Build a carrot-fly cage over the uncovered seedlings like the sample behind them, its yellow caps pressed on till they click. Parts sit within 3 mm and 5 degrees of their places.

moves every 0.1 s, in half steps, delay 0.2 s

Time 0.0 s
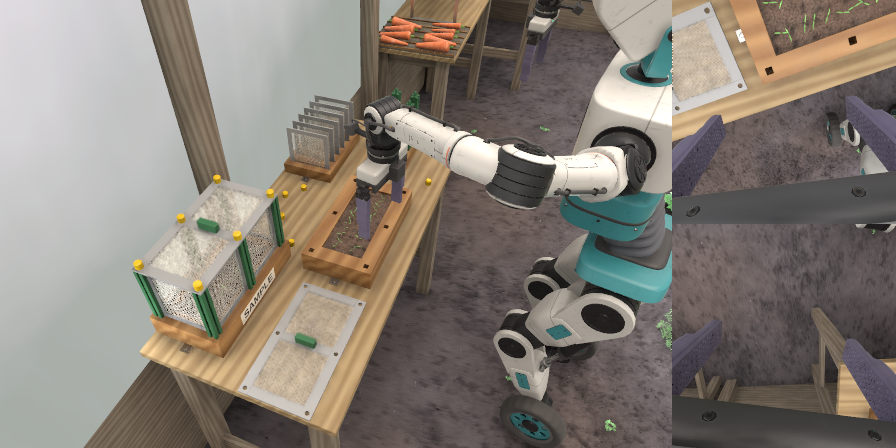C544 R648701622500600500442500418128e721647611 L518701461500600500558500582128e565625403

hold
R500494500 L500494500
R500480500e500482500 L500480500e500482500
R500464500e500464500 L500464500e500464500
R500456500e500456500 L500456500e500456500
R500456500e500458500 L500456500e500458500
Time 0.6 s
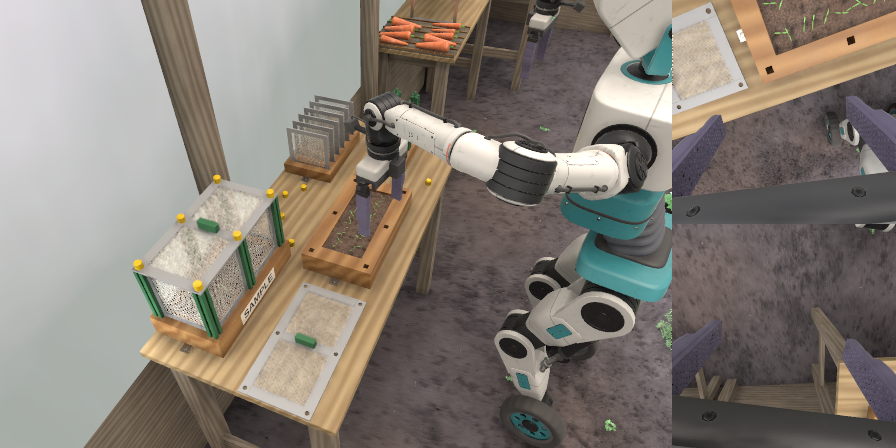C544 R648697622500600500442500418128e721646611 L518697461500600500558500582128e565623403

R500462500e500460500 L500462500e500460500
R500478500e502470499 L500476500e500470500
hold
hold
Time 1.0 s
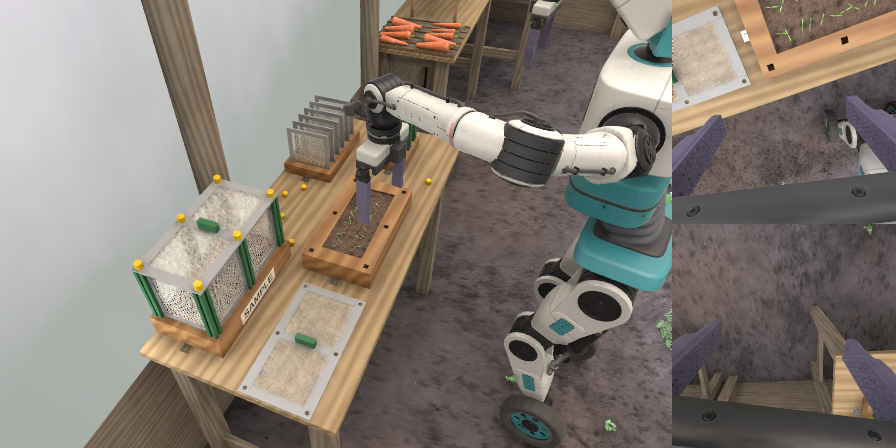C544 R648688622500600500442500418128e721636611 L518688461500600500558500582128e565614403

hold
hold
hold
L500500500 B500500504
B500500511
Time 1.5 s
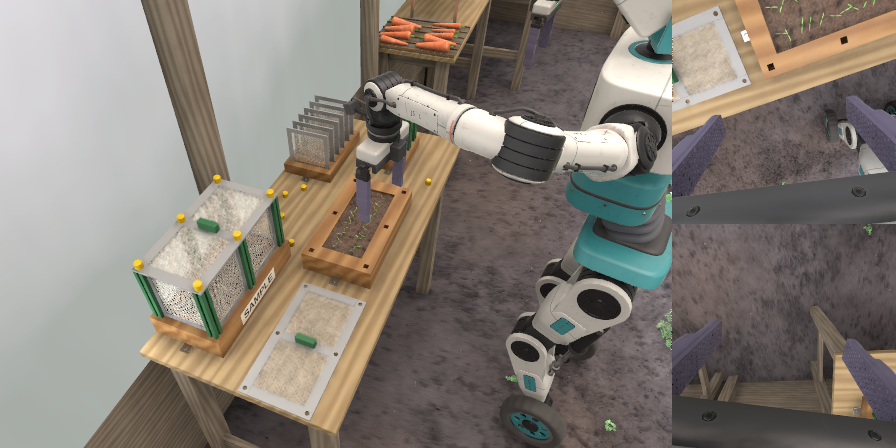C544 R648688622500600500442500418128e721635611 L518688461500600500558500582128e565612403

B500500521
L501500497 B500500530
B500500538
B500500545
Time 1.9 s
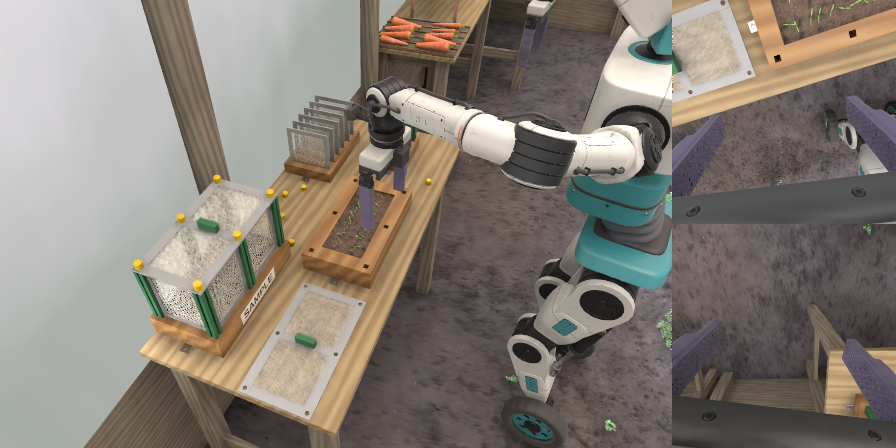C544 R642688621500600500446500416128e717635613 L519688454500600500554500584128e568612400

R497500499 L499500498 B500500552
B500500559
B500500565
L502500499 B500500570
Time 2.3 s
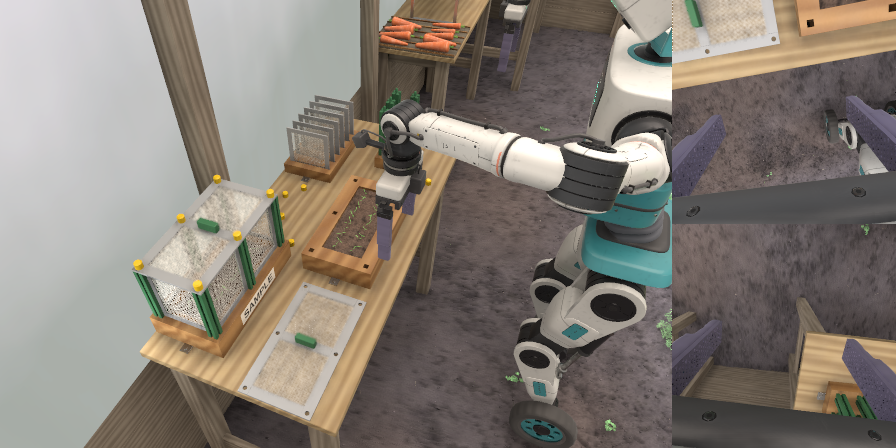C544 R622688615500600500459500409128e699635618 L525688432500600500541500591128e580613386

B500500574
B500500577
B500500579
B500500580
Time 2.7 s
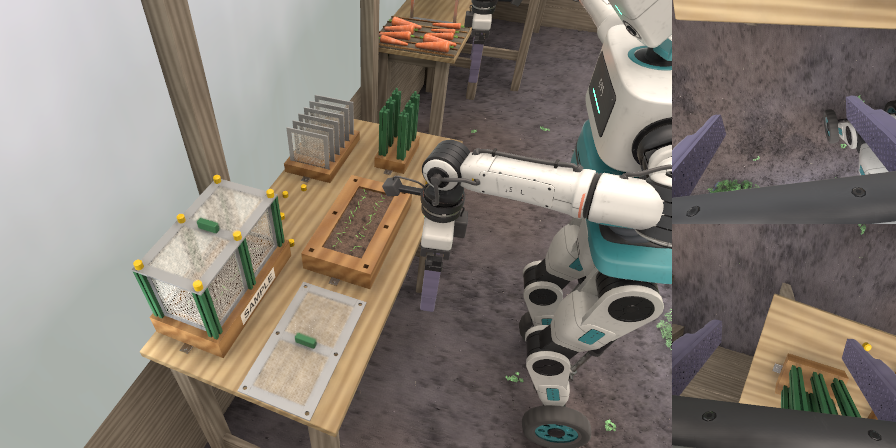C544 R594688601500600500480500402128e669635621 L540688402500600500520500598128e603613369

B500500580
B500500580
B500500578
B500500575
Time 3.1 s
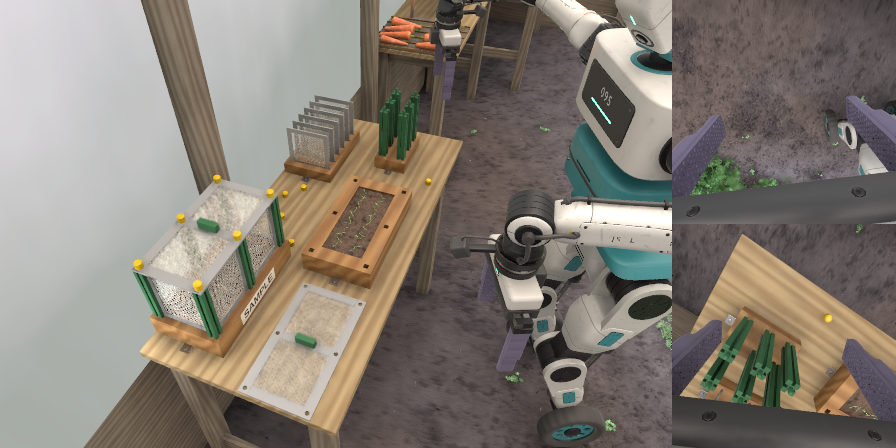C544 R567688579500600500504500400128e635635617 L563688372500600500496500600128e632613356

B500500571
L500500500 B500500567
B500500561
B500500555
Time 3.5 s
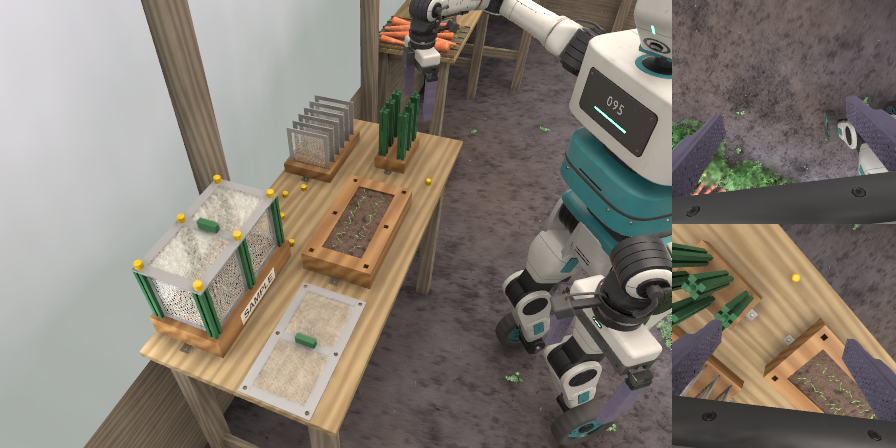C544 R548688553500600500527500404128e605635605 L591688351500600500473500596128e663613351

B500500548
L498500501 B500500540
B500500532
R501500502 B500500524
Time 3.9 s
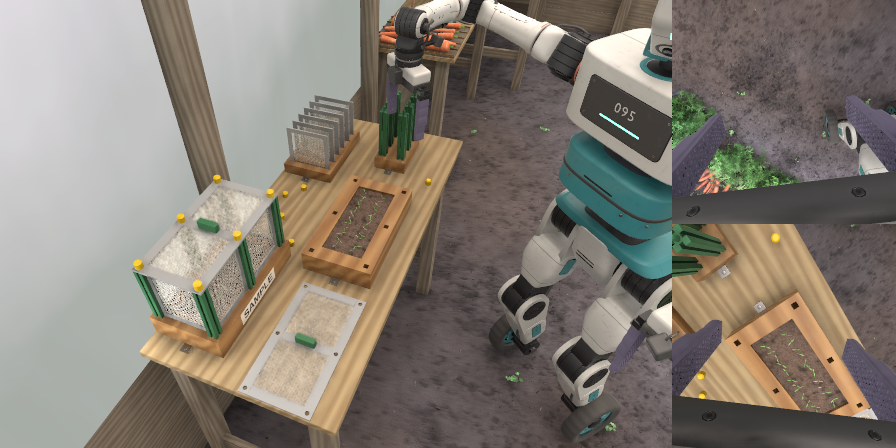C544 R538688532500600500542500409128e585635592 L613688340500600500458500591128e685613351

B500500515
R499500503 L498500501 B500500506
R499500503 B506500501
B517500500
